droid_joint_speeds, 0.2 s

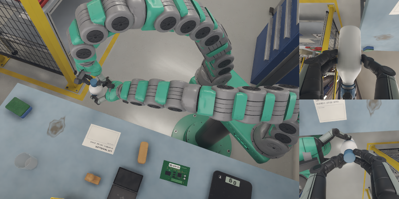R joints 18 12 -1 11 0 34 38, 640 -398 213, 1 -4 -100, 58 -81 4, 21, tips 0 -20 145, 12 17 146, -12 18 146. L joints -73 11 26 16 -28 6 -108, 637 -396 137, 43 -70 -58, 85 53 0, 51, tips 0 35 145, 12 -33 146, -12 -32 146. Camera 737 59 943, -29 -33 -90, -82 58 6

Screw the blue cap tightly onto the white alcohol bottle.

[0.05, 0.02, -0.03, -0.04, 0.06, 0.04, 1.66, 0.95, 0.000, 0.000, 0.000, 0.000, 0.000, 0.000, 0.000, 0.000, 0.000, 0.00, 0.00, 0.00, 0.00, 0.00, 0.00, 0.00, 0.71, 0.000, 0.000, 0.000, 0.000, 0.000, 0.000, 0.000, 0.000, 0.000]
